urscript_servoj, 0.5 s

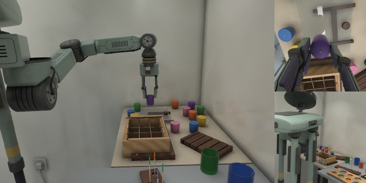R joints -69 107 82 102 73 93 87, 699 132 135, 1 1 -100, 85 -53 0, 37. Torso joints 619. Base. Camera 301 -653 386, 37 89 -26, 92 -40 -4
servoj([-1.2010, 1.8671, 1.4384, 1.7789, 1.2684, 1.6298, 1.5262])
rq_move(176)
set_torso([0.619])
set_base([0.000, 0.000, 0.0000])

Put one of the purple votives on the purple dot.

servoj([-1.1846, 1.9131, 1.3458, 2.1046, 1.1659, 1.5768, 0.8411])
rq_move(189)
set_base([0.000, 0.000, 0.0001])
